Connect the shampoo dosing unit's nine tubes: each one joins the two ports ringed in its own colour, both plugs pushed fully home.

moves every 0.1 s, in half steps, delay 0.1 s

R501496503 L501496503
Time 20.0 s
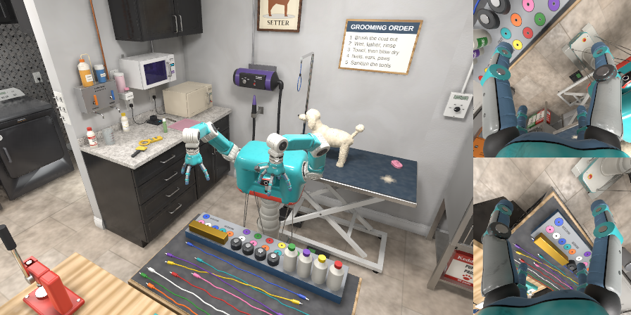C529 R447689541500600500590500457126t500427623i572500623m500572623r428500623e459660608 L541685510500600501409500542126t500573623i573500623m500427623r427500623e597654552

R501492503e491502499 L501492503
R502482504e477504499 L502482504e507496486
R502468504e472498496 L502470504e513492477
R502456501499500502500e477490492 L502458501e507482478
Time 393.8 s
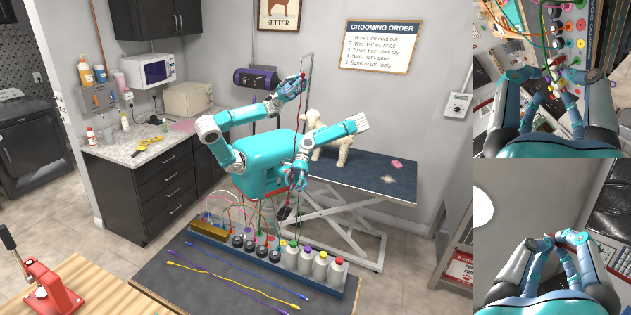C529 R558563508539426445588548498006t500496623i516500623m500515623r493500623e470617515 L563689508465568436473558577044t500529623i528500624m500472623r471500624e646636567

Ri489504494m496485492 L480554480522500503500
Ri489504494m496485492 L481546478518500502500e478528469
Ri489504494m496485492 L484532480513500502500e479518477
Ri489504495m496485492 L487518484506500502500
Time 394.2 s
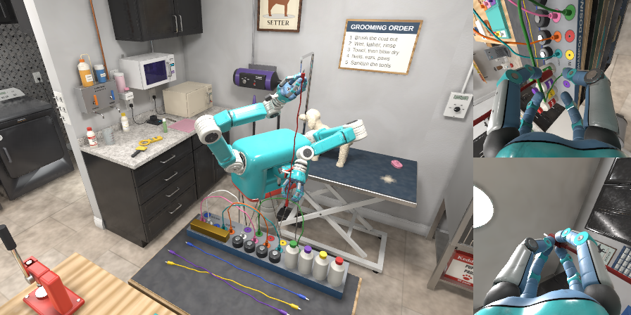C529 R558563508539426445588548498006t500496623i516500623m500515623r493500623e470617515 L559700504464576447472546584044t500529623i528500624m500472623r471500624e642641560

Ri489504495m496485492 L491510489
Ri489504495m496485492
Ri488504495m496485492
Ri488504495m496485492
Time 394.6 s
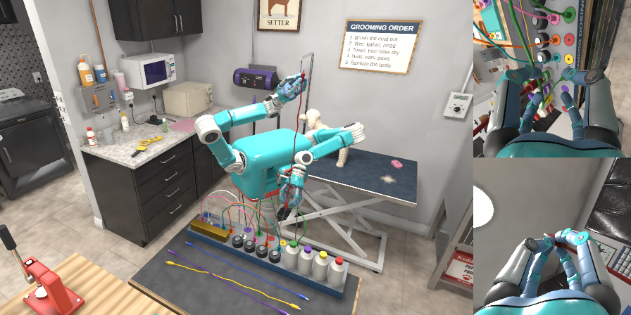C529 R558563508539426445588548498006t500496623i516500623m500515623r493500623e470617515 L557702502463577448472544585044t500529623i529500624m500472623r471500624e640643559

Ri488504494m496485492
Ri488504494m496485492
Ri488504494m496485492
Ri489504494m496485492
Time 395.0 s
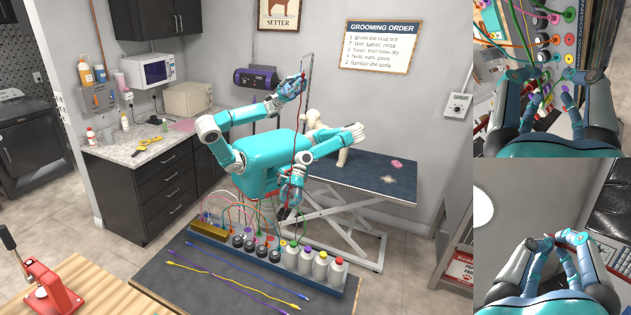C529 R558563508539426445588548498006t500496623i515500623m500515623r493500623e470617515 L557702502463577448472544585044t500529623i529500624m500472623r471500624e640643559

Ri489504494m496485492
Ri489504494m496485492
Ri489504495m496485492 Lt500495500i494500500m500506500r506500500
Ri489504495m496485492
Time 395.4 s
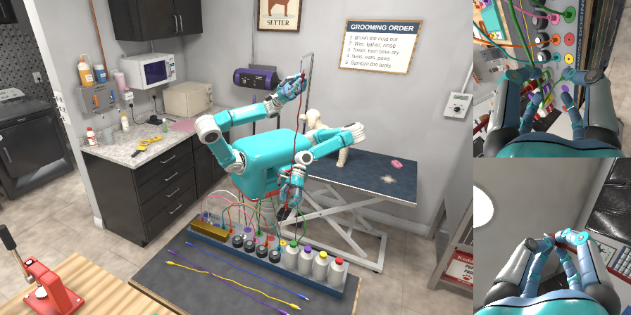C529 R558563508539426445588548498006t500496623i516500623m500515623r493500623e470617515 L557702502463577448472544585044t500528623i528500624m500472623r472500624e640643559

Ri489504495m496485492 Lt500495500i494500499r506500499
Ri488504495m496485492 L497496501t500495500i493500499m500506499r506500499
Ri488504495m496485492 Lt500495500i494500499m500506499r506500499
Ri488504494m496485492 L499498502t500495500i495500500m500506500r505500500
